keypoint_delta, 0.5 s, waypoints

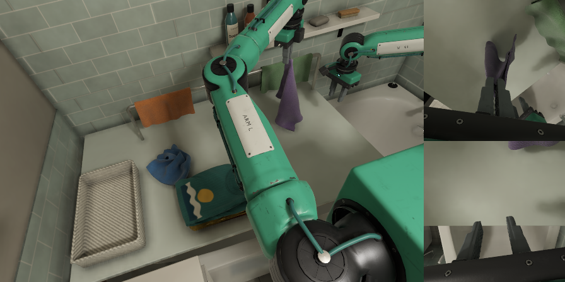R 417 665 783, 0 100 1, -45 -1 89, 36. L 206 481 791, 3 100 3, 62 -4 78, 4. Base. Camera 820, -10 74 67, 99 13 0

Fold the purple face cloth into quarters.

R501500500 L462550450505498505511500512 B500500500
